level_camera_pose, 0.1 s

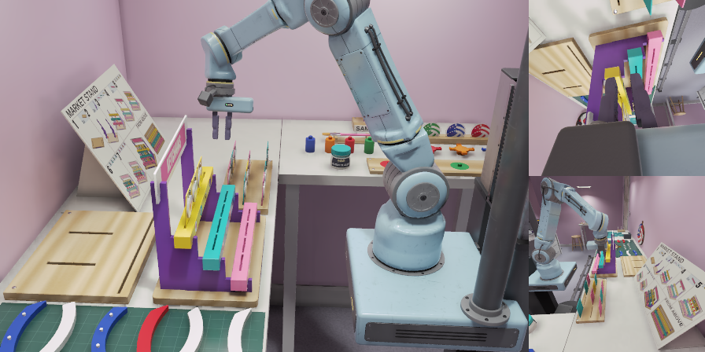R -106 472 1200, -5 97 -25, 100 4 -5, 16. Base. Camera 1498, 0 44 90, 100 0 0
R474618550495597475600504495016 B500500500

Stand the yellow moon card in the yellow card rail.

R479625559496597475600503495016
